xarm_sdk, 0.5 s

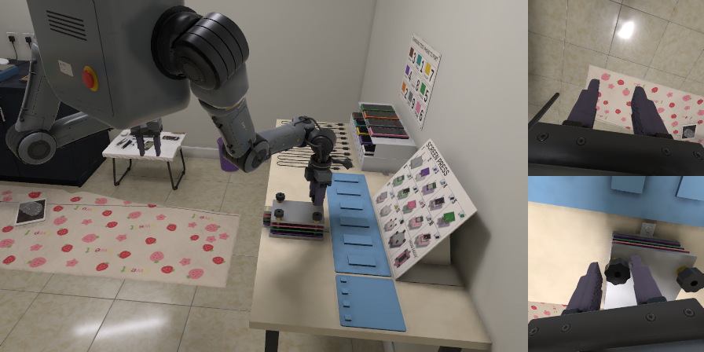R 520 -220 94, 0 1 -100, -60 -80 0, 40. L 244 292 188, 1 -1 -100, -65 76 -2, 44. Base. Camera -448 -761 828, 67 53 -52, 64 -77 3
right.set_servo_cartesian([519.7, -219.9, 93.6, -179.8, 0.3, -36.5])
right.set_gripper_position(362)
left.set_servo_cartesian([244.4, 291.9, 188.4, -179.0, 0.1, -139.3])
left.set_gripper_position(396)
base.move(0.0, 0.0, 0.0)

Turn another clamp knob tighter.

right.set_servo_cartesian([519.7, -220.5, 94.0, -179.9, -0.1, -5.2])
left.set_servo_cartesian([244.2, 291.6, 188.3, -179.0, 0.1, -139.3])
base.move(0.0, -0.1, 0.0)
